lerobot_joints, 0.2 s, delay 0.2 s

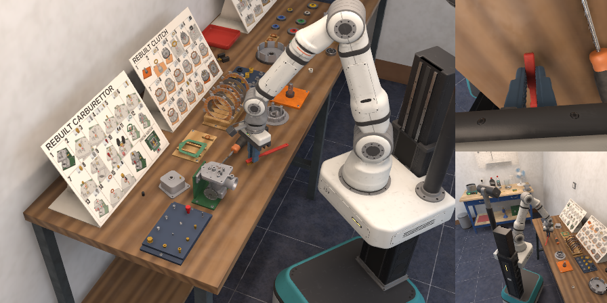R joints 40 14 134 -1 31 -47, 337 -232 895, 0 -1 -100, 13 -99 1, 11. Torso joints 464. Base. Camera 1066 941 2119, -36 -66 -66, -88 47 0
{"j1.pos": 39.8, "j2.pos": 14.0, "j3.pos": 134.3, "j4.pos": -0.5, "j5.pos": 31.3, "j6.pos": -46.6, "grip.pos": 10, "t1.pos": 464.3, "forward.pos": 0.0, "left.pos": 0.0, "turn_left.pos": 0.0}

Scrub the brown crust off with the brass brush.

{"j1.pos": 34.2, "j2.pos": 9.7, "j3.pos": 126.6, "j4.pos": 0.0, "j5.pos": 43.3, "j6.pos": -24.7, "grip.pos": 0, "t1.pos": 464.2, "forward.pos": -0.3, "left.pos": 0.0, "turn_left.pos": 0.0}
